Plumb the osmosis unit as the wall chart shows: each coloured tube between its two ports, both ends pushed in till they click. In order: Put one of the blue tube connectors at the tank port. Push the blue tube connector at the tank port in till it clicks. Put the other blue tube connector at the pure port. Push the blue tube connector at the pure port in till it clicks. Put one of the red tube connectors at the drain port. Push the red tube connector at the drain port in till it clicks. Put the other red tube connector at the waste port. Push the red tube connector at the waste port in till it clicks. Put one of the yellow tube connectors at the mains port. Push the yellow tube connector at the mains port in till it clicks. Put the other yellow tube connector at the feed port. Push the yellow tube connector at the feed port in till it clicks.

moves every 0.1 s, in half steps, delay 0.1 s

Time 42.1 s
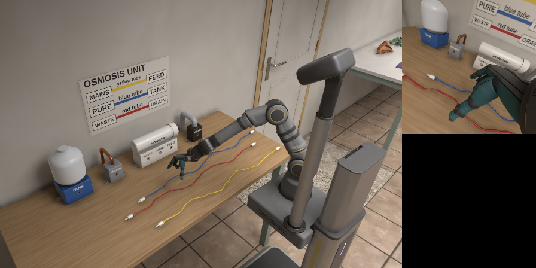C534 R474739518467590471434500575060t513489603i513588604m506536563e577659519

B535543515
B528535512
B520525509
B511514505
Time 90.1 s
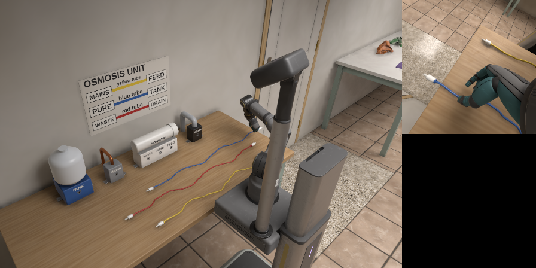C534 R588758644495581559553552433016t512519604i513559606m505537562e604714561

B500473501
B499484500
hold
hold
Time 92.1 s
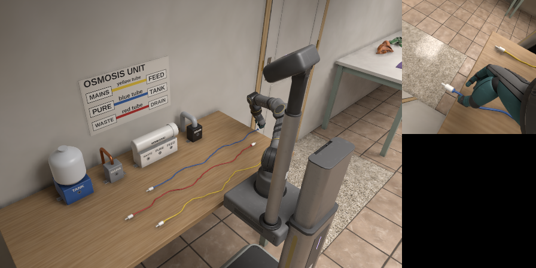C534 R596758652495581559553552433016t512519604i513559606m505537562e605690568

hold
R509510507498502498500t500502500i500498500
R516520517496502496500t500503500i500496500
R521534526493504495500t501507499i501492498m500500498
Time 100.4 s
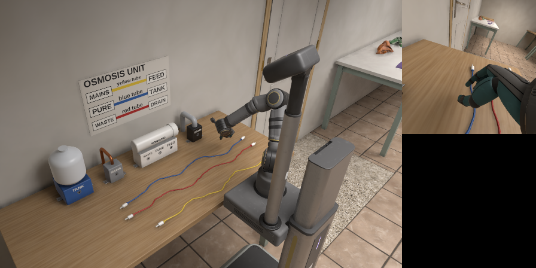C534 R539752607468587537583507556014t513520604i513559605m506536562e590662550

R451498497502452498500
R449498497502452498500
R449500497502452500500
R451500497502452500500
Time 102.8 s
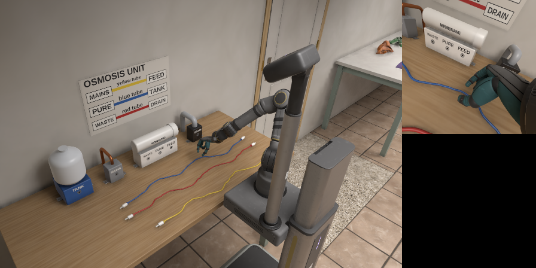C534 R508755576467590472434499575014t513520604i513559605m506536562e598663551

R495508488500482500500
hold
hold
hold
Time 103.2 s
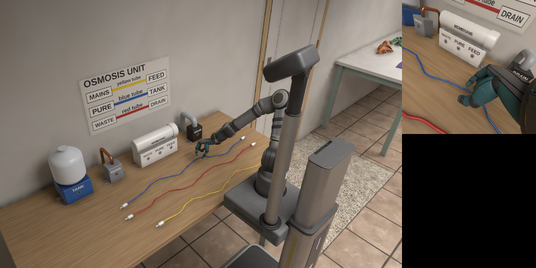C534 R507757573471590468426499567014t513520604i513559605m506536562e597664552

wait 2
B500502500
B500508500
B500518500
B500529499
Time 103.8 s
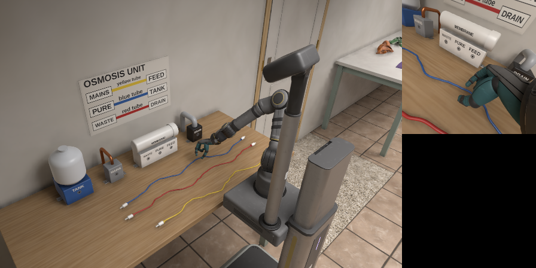C534 R506757572470590468426499567014t513520604i513559605m506536562e596664551

B500538499
B500546499
B499554499
B499561498
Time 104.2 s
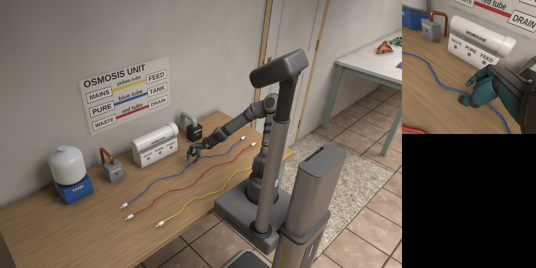C534 R494757561470590468426499567014t513520604i513559605m506536562e585664542

B500566498
B500570499
B500573499
B499574498
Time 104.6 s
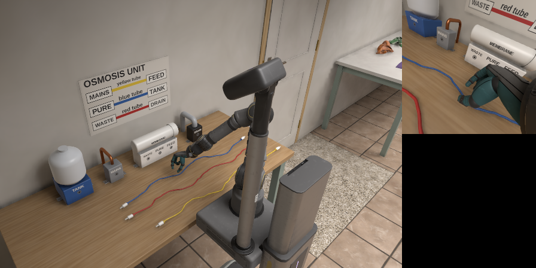C534 R474757543470590468426500568014t513520604i513559605m506536562e566664524

B500574498
B500572498
B500569498
B499565499
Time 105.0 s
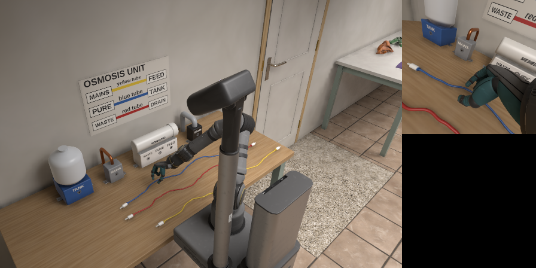C534 R452757524470590469427500568014t513520604i513559605m506536562e544664504

B499559499
B500552499
B500544499
B500535499
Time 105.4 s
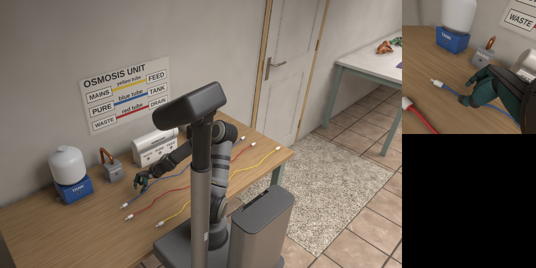C534 R435757508470590469427499568014t513520604i513559605m506536562e526664488

R502498502 B500525499
B500515500
hold
hold
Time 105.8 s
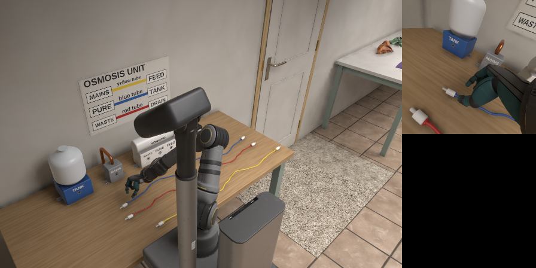C534 R428757502470590469427500568014t513520604i513559605m506536562e518664480

hold
hold
hold
hold
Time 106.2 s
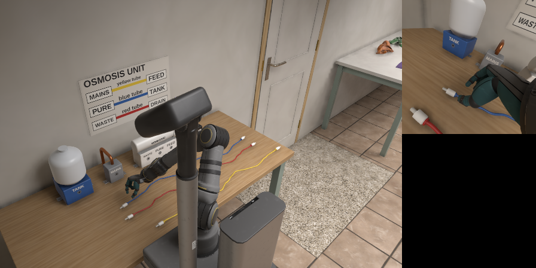C534 R428757502470590469427500568014t513520604i513559605m506536562e518664480

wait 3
R498500500
R491508493t500501500i500499500
R481518486500498500500t500505499i500495499m500500499
R472530481500496500500t500500501i499500500m500500501
R470538479t500504499i500496499m500501500
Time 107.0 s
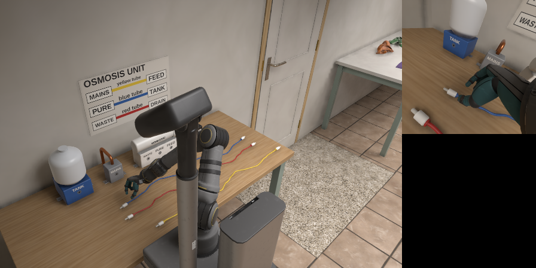C534 R427758501470590469427500568013t513521604i513558605m506536562e518665481

R474544482498496500500t500499501i500501501m500500501
R483544488t500502500i500498500
R489538493t500499501i500501501
R496530496t500499500
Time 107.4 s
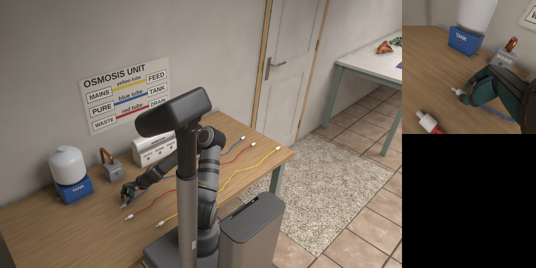C534 R423765498471590467425500566011t513523604i513556605m506536562e516672488

R498518498
hold
hold
Rt500503500i500496500
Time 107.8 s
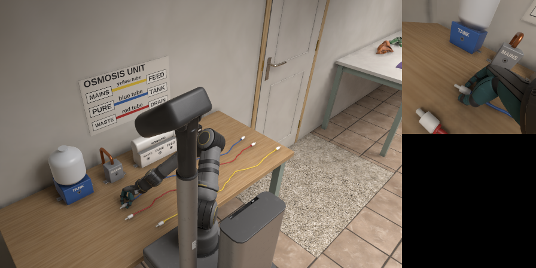C534 R422769497471590467425500566012t513522604i513557606m506536562e516676491

Rt500505500i500494500
hold
Rt499504500i500493499
Rt500504500i501493499
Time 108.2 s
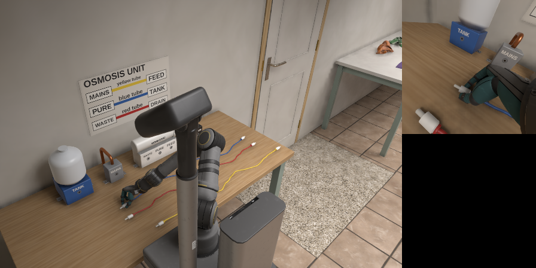C534 R422769497471590467425500566006t513526604i513553606m506536562e516676492

Rt500501500i500497499
Rt500505498i501494498m500500499
Rt500508497i501490497m500500497
Rt500509497
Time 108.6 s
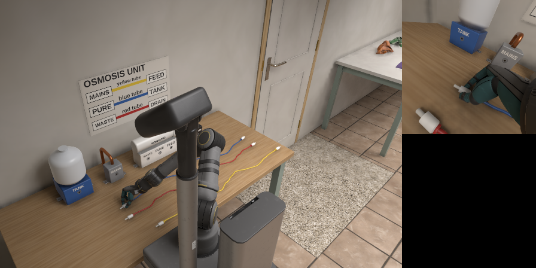C534 R422769497471590467425500566004t513527604i513550605m506536562e516676491

Rt500507498i501493498m500500497
Rt500505498i501495498m500500497
Rt500505499
Rt500504499i500496499m500500498
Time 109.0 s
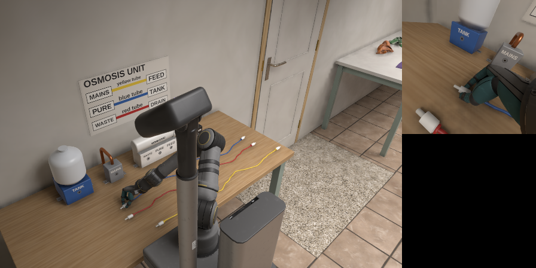C534 R422769497471590467425500566004t513527604i513550605m506536558e516676492

hold
R498498502500502500500t500506499i501494499
R493484507500508500500t501510497i502490496m500501499
R481468512498516498500t501512497i502489496m500500498
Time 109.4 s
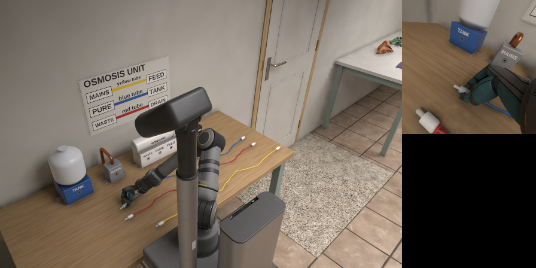C534 R422769498471590467425500567004t513527604i513550606m506536557e516676491

R467458515496528498500t501513496i502488496m500500497
R457458514496538498500
R454462504494544499500e456472480
R459466492494546499500m500501499
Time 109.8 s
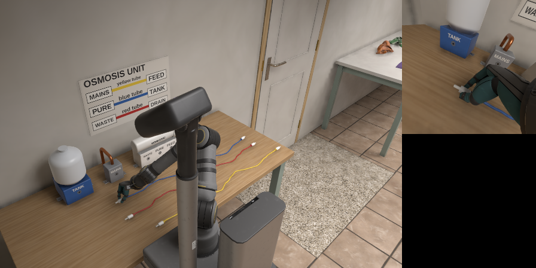C534 R416762500466589471438502578003t513527604i513550606m506537554e511671488

R466472481494548499500t502513496i502487495m500501499
R469476475494548499500
R473482472494548497500
R471484473494546497500t502512496i502489496
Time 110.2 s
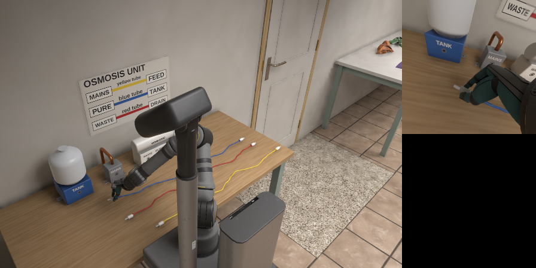C534 R410757497460589477462506592004t513527604i514549605m506538553e504667485

R469488475494546497500e449502493
R466490477496546498500e446510499
R462492484496548498500
R459494488494548499500i501488496
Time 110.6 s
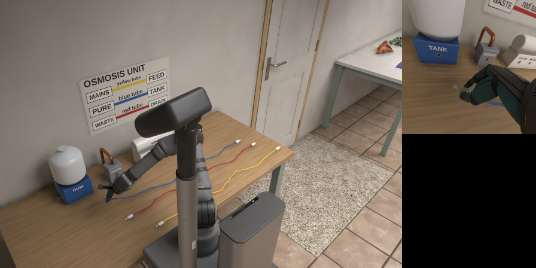C534 R405755493456589486488510599003t513528604i514550606m506538553e495667483

R455496492494548499500
R453498494494546499500
R454500498494546497500
R452502501494546497500
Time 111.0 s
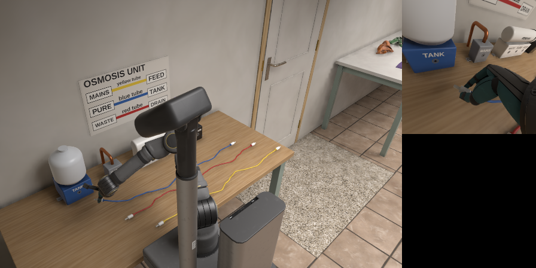C534 R397755492454589495516514598003t513528604i514550606m506538553e484671483

R452504503494548499500t503514495i502485494
R452506505494548499500t503517494i502483493
R455508510494548499500t504519493i504481492
R455508514494546499500t504521491i504479490
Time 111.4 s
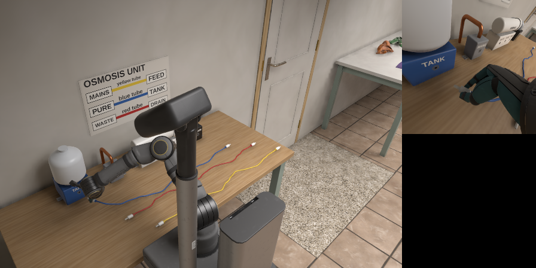C534 R389756493455589504543517589003t513528604i513550606m506538553e472678481

R458510518496546498500t504519493i504481492m500500499
R458512520496546498500t503521492i504479491
R462514524496540498500t504524490i505477489
R468512525496532500500t504525489i505476488
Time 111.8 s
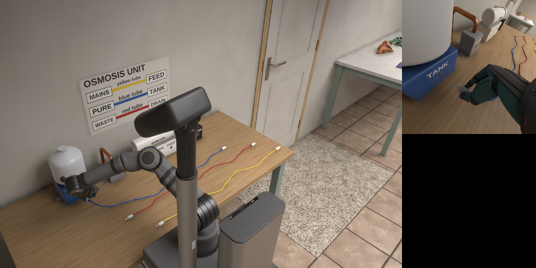C534 R381758496459590513566519573003t513528604i513549605m506538552e461687477

R480508520498518500500
hold
Rt503518493i503482492
Rt502511496i502489496
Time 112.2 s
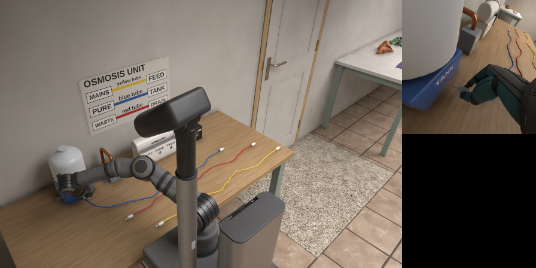C534 R378759498461591516573520565003t513528604i513549605m506538552e454694473

hold
Ri502488496
hold
R502498502
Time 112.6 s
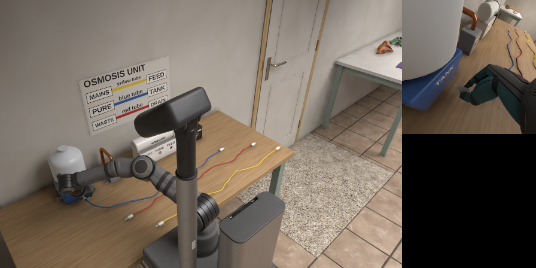C534 R378759499461591516573520565003t513528604i513550606m506538552e454694473

R502498502500502500500
hold
hold
hold
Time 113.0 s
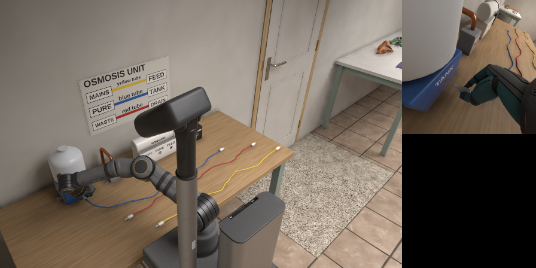C534 R378759499461591517574520565003t513528604i513550606m506538552e454694473

hold
hold
R502498502
hold
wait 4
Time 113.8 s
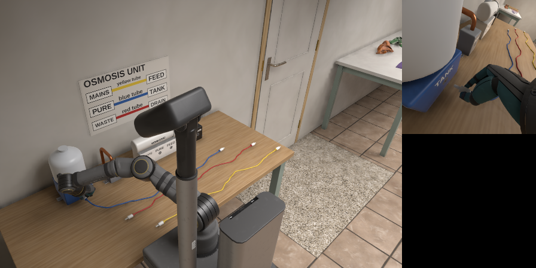C534 R378759499461591517574520565003t513528604i513550606m506538552e454694473

R497500506
R493500511
R489500515
R487500515
R489500515
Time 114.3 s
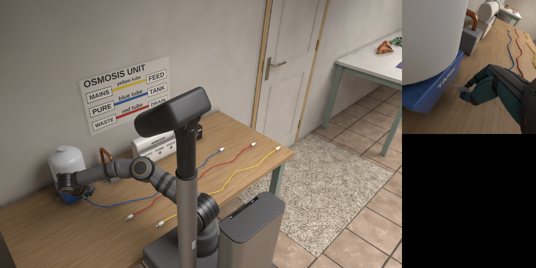C534 R377759500461591517574520565003t513528604i513550606m506538552e454696472

R489500515
R491498513
R491498511
R491496509
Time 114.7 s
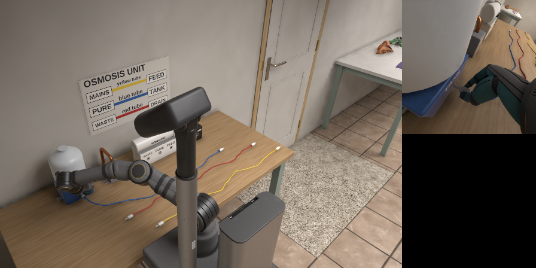C534 R375759502461591517574520565003t513528604i513550606m506538552e452698471

R491496507
R492496505
hold
Rt503513496i503484494
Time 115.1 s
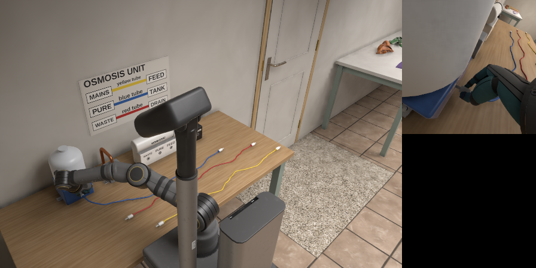C534 R373759503462591516574520565003t513528604i513551606m506538552e450700469

Rt503515495i503482493
Rt503518494i504479492
Rt503520492i504477490
Rt503522491i505475488
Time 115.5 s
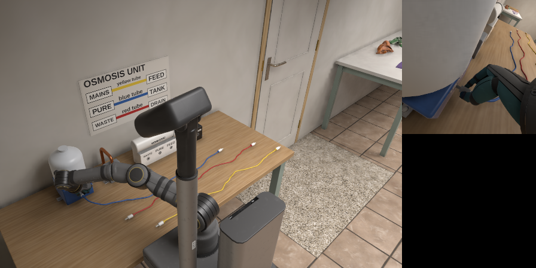C534 R373759503462591517574519565003t513529604i513550606m506538552e450700469

Rt504523490i506474487
Ri505474487
hold
hold
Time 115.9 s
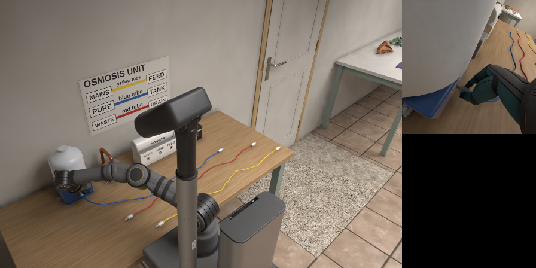C534 R373759503462591517574519565002t513529604i513550606m506538552e450700469

hold
R494498505t504525489i506473486
R489498509t504526488i506471485
hold
R493500507i506471484
R496502504
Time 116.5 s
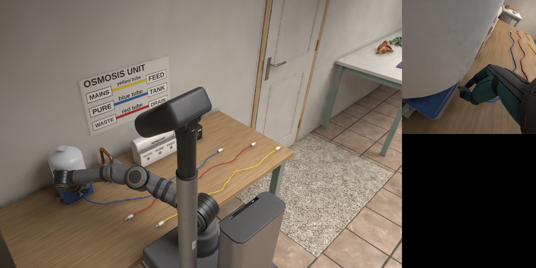C534 R372759504462591516574519564002t513529604i513550606m506538552e449702467

R498504502t503520492i504477490
Rt501507498i501492498
Rt500499500i500501500
Ri499501500
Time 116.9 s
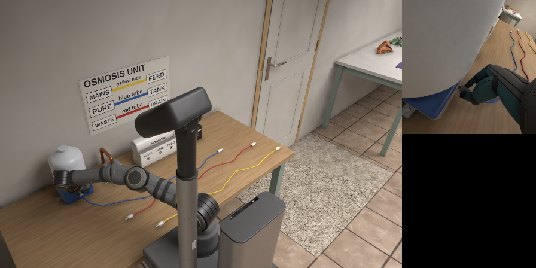C534 R372760504462591517574519564002t513529604i513551606m506538552e449702467

Rt500498500i500501500
Rt500498500i500501500
Rt500495500i500504499m500500502
Rt500495500m500498503
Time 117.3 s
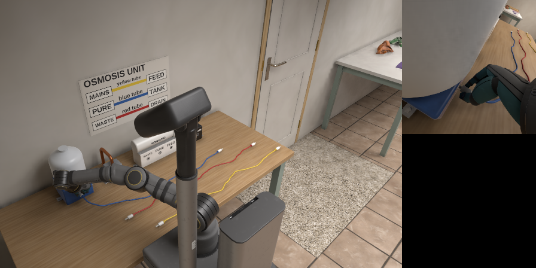C534 R372760504461591517574520565006t513527604i513554606m506538552e449703467

Rt500497500m500500505
Ri500501500m500498504
R504500500i500499500m499500505
R517502486m500498504
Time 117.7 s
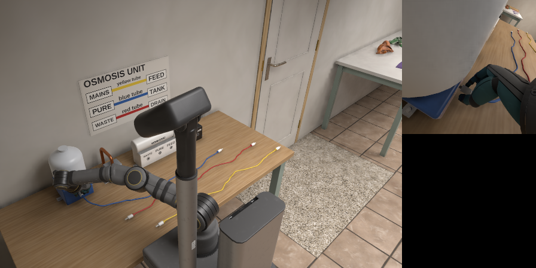C534 R371760504461591517574520565011t513523604i513557605m506537557e449703467

R532502473m500500502
R532502475m500500502
hold
hold
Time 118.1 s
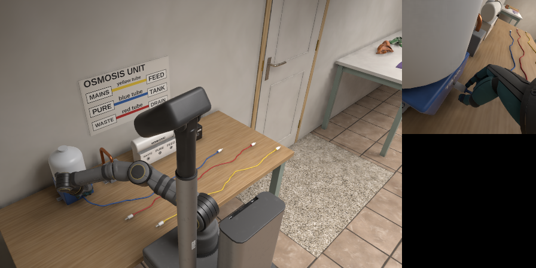C534 R375760501461591517574520565010t513523604i513556605m506535560e452698471

R502498500m500501501
Rt500501501i500497500m500501502
Rt500504501i500494500
Rt500504500
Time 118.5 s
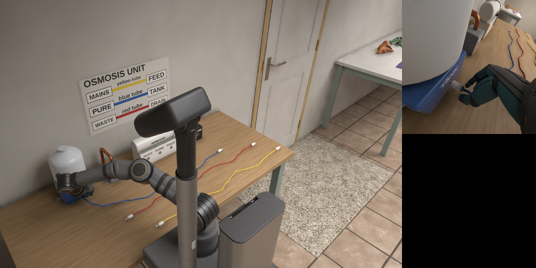C534 R376760500461591517574520565010t513523604i513555606m506536562e453697472

Rt500506500i501494500
Rt500506500i501494500
Ri501494500
Rt500505500i501494500
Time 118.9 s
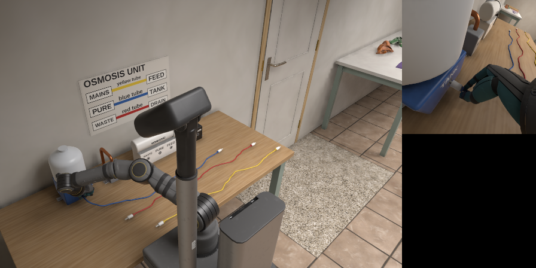C534 R376760500461591517574520565000t513529605i514548606m505536563e453697472

Rt500501500i501493499
Rt500502499i501495499
Rt501512496i502488496m500500499
Rt502520493i503482492m500500497
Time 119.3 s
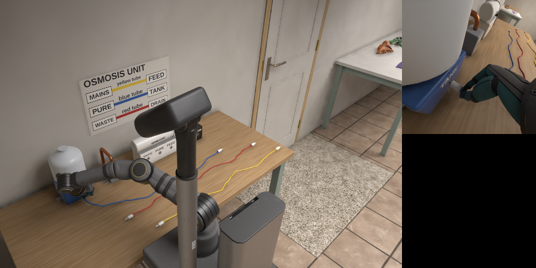C534 R376760500461591517574520565000t513529605i514546606m505536563e453697472

Rt502525490i504476489
Rt503527488i505474487m500500497
R500498504t503525489i505476488m500500497
R498496504t503527488i505475487
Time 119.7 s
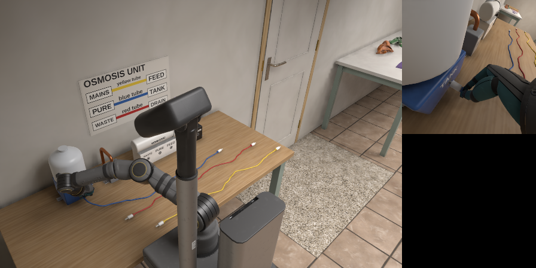C534 R376760500461591517574520565000t513531605i514544606m506537559e453697472

R497496506t504529486i506472485m500500497
R495496509t504532484i507469482
R491498513m500500497
R489498515
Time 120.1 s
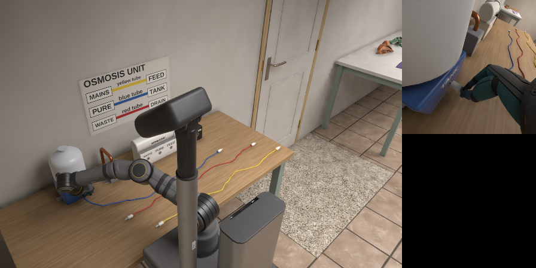C534 R376760501462591516574520565000t513531605i514545606m506537556e453697471

R489500515m500500498
R490500517m500501498
hold
hold
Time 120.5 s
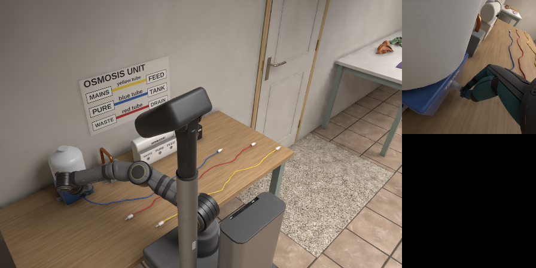C534 R375760502462591516574519565000t512532605i514545606m506537554e452699470

R493500511
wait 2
R498500504t504531484
R502500500t503523489i505477488m500500502
R502500500t501507497i501495497m500499506
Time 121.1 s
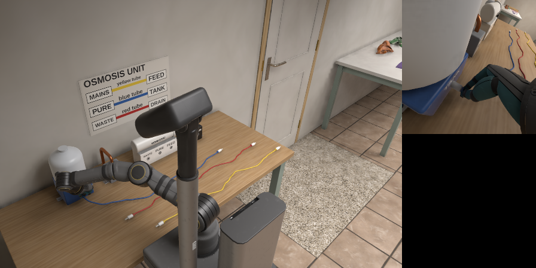C534 R375760502462591516574519565000t513532605i514545606m506538553e451699470

Rt500495499i499507499
Rt500493500i499508499m500500505
R502498502t500492500i499508499m500500505
Rm500499503
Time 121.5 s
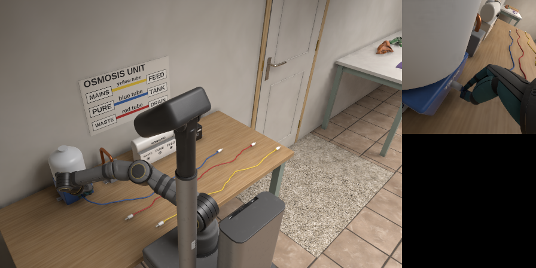C534 R375760502461591517574520565003t512528604i513551605m506537559e452698471

Rt500498500i500502500m500500502
Rt500501500
R502496500t500496500i500504500
R510480495t500495500
R519462492
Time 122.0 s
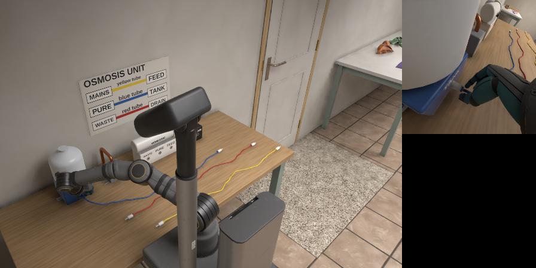C534 R375760501461591517574520565008t512525604i513555605m506537562e452698471

R542446494500508500500
R564444500500516498500
R586452512500528496500e549450533
R599462523501538494500
